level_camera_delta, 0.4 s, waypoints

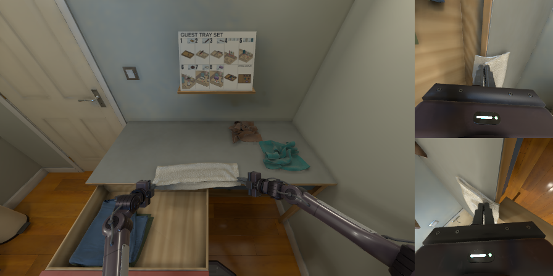R 176 689 400, -59 57 57, 0 71 -71, 3. L -289 688 358, 5 71 71, 0 -71 71, 3. Base. Head 0 43. Camera 1515, 0 68 73, 100 0 0

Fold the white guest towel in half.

R500493486500498501497 L500494491501500500497 B500500500
